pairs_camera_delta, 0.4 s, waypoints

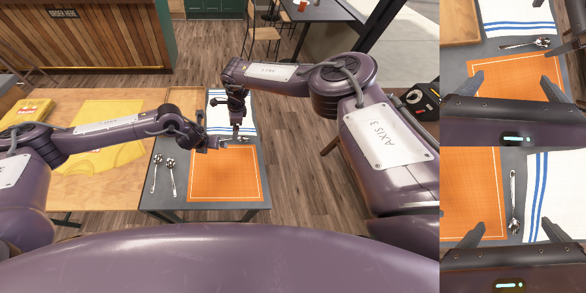R 62 -89 738, 0 54 84, -5 -84 54, 110. L -34 -10 674, 27 10 96, 95 13 -28, 110. Base. Head 0 57. Camera 685, 0 -54 -84

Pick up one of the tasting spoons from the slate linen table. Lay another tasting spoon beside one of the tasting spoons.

R: position x=+0 y=+0 z=+0 | L: position x=-128 y=+54 z=-15 rotation rx=-20.8 ry=-14.3 rz=-10.5 | base forward=+0 left=+0 turn_left=+0.0
